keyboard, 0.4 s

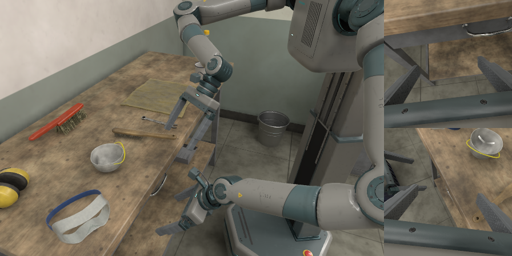R -40 524 696, -50 78 -36, -58 0 81, 128. L -65 701 517, -65 72 25, 35 0 94, 128. Camera 1532, 0 58 82, 100 -1 0

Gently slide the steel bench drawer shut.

esc
